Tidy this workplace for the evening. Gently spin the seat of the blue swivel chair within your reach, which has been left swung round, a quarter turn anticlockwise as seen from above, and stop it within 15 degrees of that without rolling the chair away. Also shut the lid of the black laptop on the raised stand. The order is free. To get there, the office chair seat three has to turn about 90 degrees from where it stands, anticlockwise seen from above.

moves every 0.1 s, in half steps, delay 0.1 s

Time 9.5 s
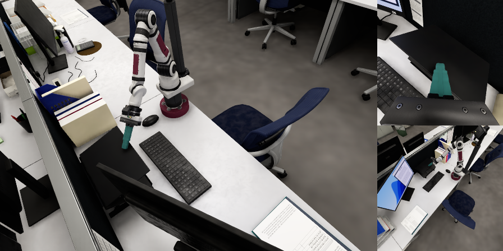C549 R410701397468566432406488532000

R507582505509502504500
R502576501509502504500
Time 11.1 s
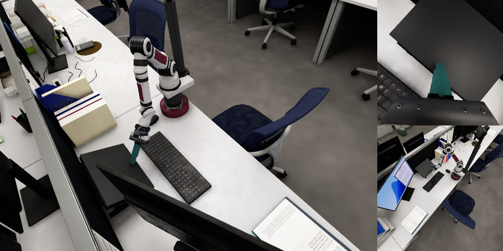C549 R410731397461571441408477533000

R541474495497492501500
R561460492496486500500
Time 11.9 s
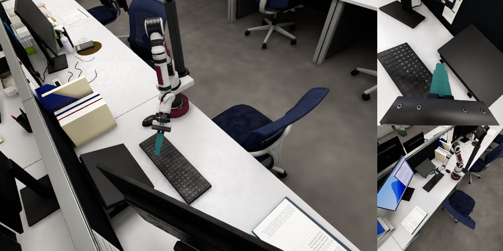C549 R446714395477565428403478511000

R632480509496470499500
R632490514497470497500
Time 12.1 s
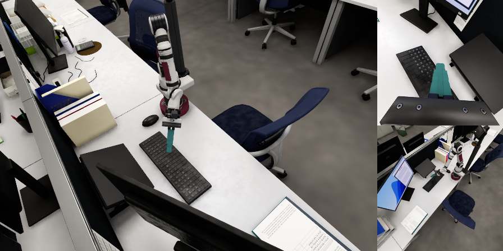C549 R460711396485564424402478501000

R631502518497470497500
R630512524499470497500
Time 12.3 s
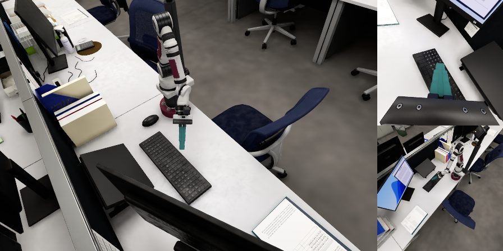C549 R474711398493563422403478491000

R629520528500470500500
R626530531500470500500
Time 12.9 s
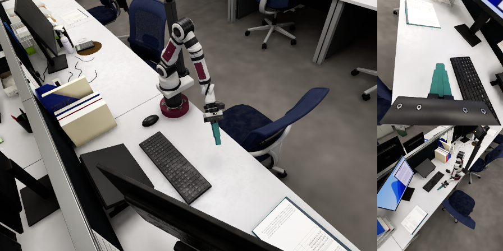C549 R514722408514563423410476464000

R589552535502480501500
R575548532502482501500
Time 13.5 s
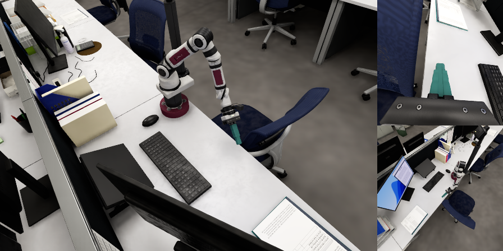C549 R537736418526563427418474449000

R524516510500494500500
hold
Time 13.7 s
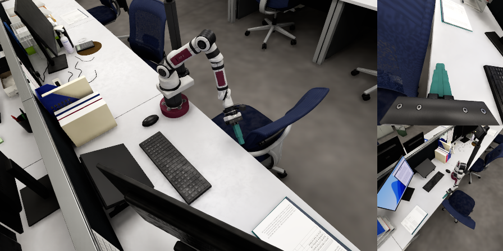C549 R540739419527563427419474447000

hold
hold
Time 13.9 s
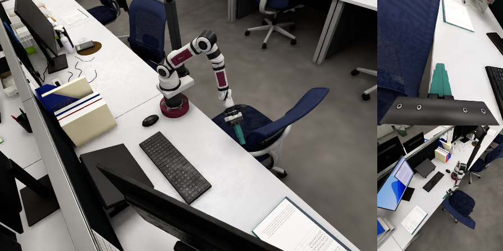C549 R541739420528563428420474446000

R509500499501498498500
R520500497
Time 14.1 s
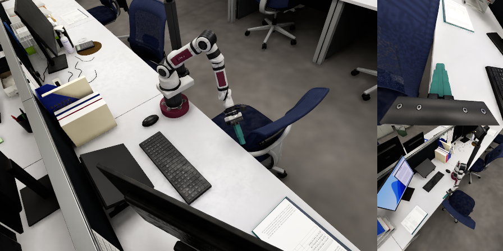C549 R541739420528563428420474446000

R529500497499498497500
R532500495499496497500
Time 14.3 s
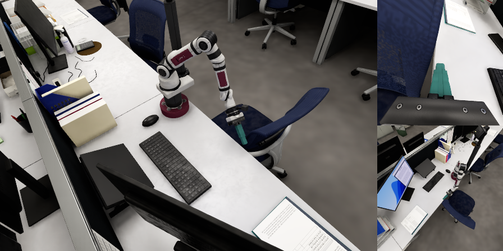C549 R544739419529563428420475445000

R534500496501496496500
R540500497501496496500
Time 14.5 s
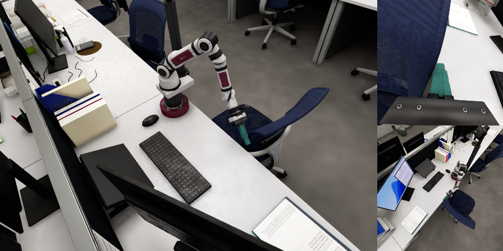C549 R547739419531562428421475444000

R550498498500494496500
R558498499500492494500
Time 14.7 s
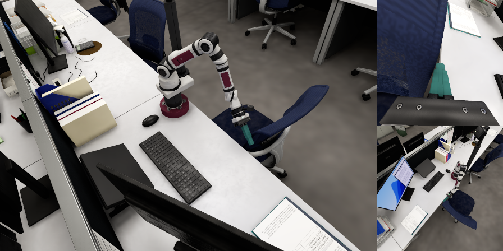C549 R552739418533562429421477443000

R570498502500492494500
R580498504501490492500
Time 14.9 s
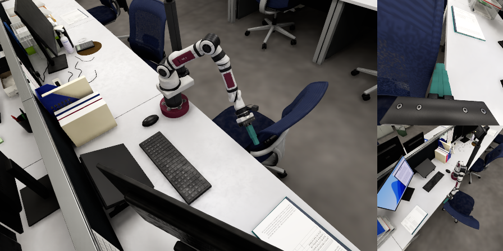C549 R559739418536562430422479441000

R589498509502488490500
R592496513502488490500
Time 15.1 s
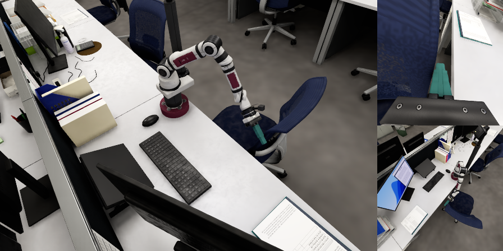C549 R568739418540561432424481438000

R594496518502488490500
R592498524502488490500
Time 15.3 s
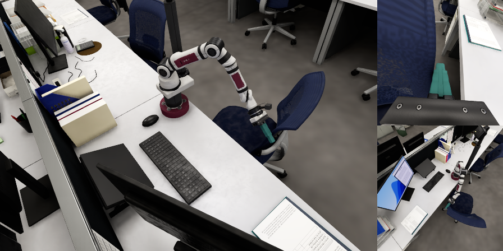C549 R578739420545560434426484435000

R590498529502486490500
R589496535504486491500
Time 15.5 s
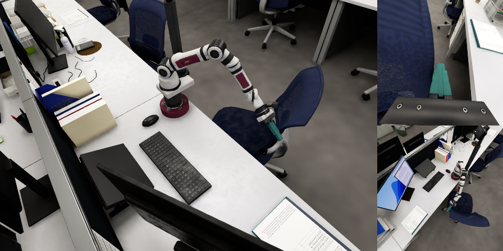C549 R588739423550559436428487432000

R587496541504486489500
R586496545504486489500
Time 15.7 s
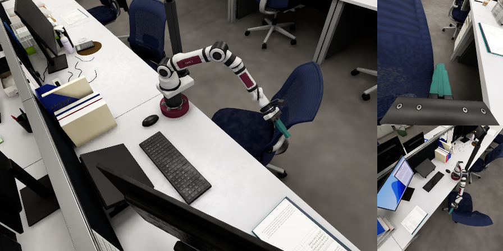C549 R598738427555558440431490428000

R581498550504486491500
R577498554504486491500
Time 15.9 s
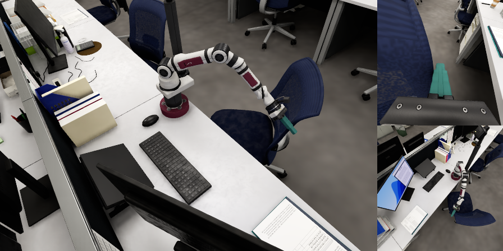C549 R607738432559557443434494425000

R575498560504486489500
R572496563504486489500
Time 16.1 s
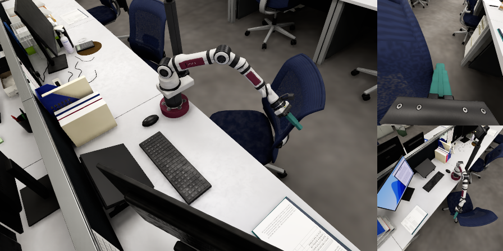C549 R615738438564556447438497422000

R568496568504486491500
R564496571504486491500
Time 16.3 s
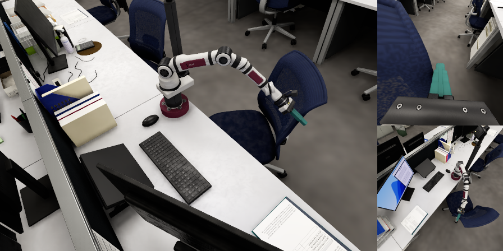C549 R621738443567555450441500420000

R558496575504486491500
R554496580506488491500
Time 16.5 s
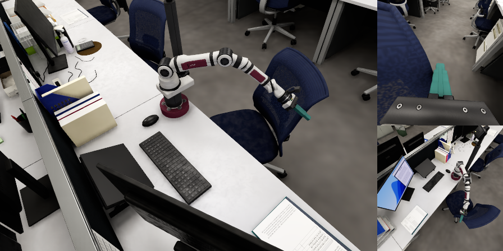C549 R629738453572553455446503416000

R549498582506488491500
R543498582503488493500
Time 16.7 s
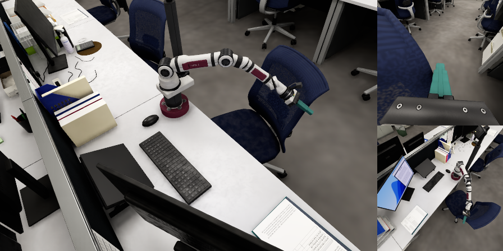C549 R635737462576551459449507414000

R534498576504490495500
R528498569504490495500
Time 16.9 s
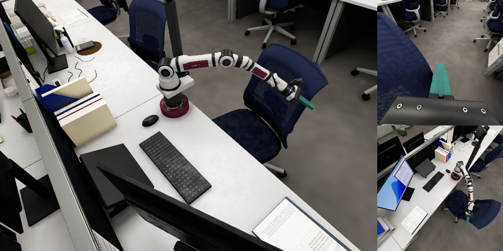C549 R639737471578550463453509412000

R521498556504492495500
R516500547503494497500
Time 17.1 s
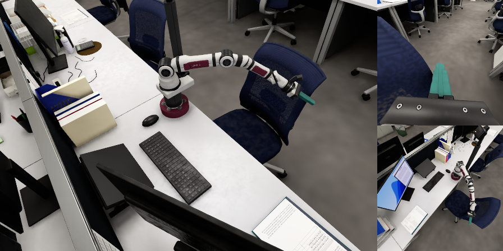C549 R641737478580549467456511411000

R511500537501494498500
R508500529501496498500
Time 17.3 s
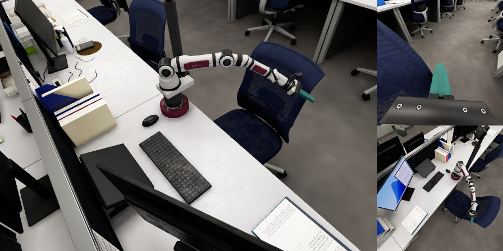C549 R643737482582549469458512410000

R505502515
hold
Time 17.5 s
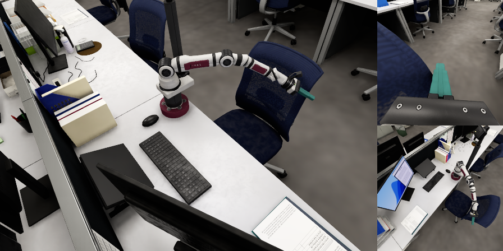C549 R643737485582548470459513410000

hold
hold
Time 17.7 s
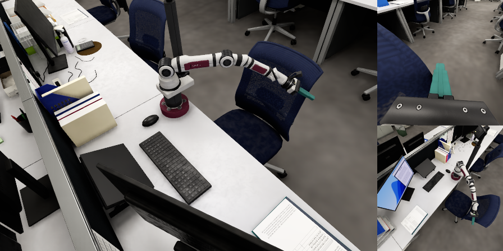C549 R644737485582548470459513410000

hold
R491498486499502502500
R481494473500504506516
